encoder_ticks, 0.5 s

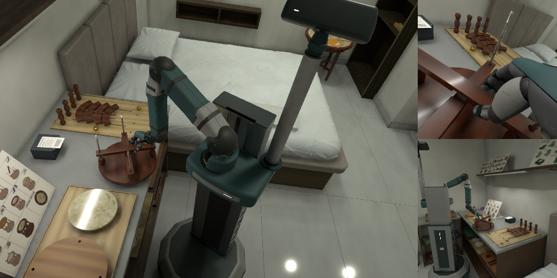R joints 97 58 125 -47 32, 29 -481 907, 29 -25 -92, -54 -84 5, 24, tips 15 26 124, 24 66 126, 6 65 125. Torso joints 811. Base. Camera 759 291 2048, -63 -31 -71, -53 84 11
3156,2706,3465,1510,2416,24,15,26,124,24,66,126,6,65,125,811,0,0,2048

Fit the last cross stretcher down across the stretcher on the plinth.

3152,2731,3448,1500,2416,9,14,56,113,22,49,121,6,55,121,811,0,0,2048
